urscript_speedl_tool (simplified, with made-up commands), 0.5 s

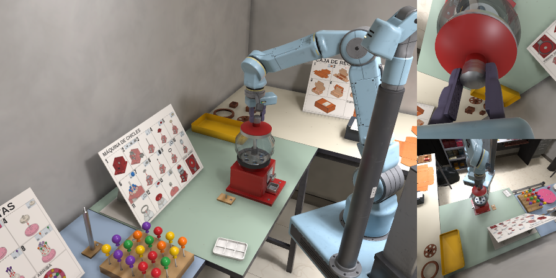R 159 618 1202, 0 100 -1, -96 0 -28, 29. Base. Camera 918, 0 50 86, 100 0 0

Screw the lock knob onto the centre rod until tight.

speedl(in_tool([-0.024, -0.014, 0.000, -0.03, 0.00, 2.01]), a=5)
rq_move(255)
set_base([0.000, 0.000, 0.000])
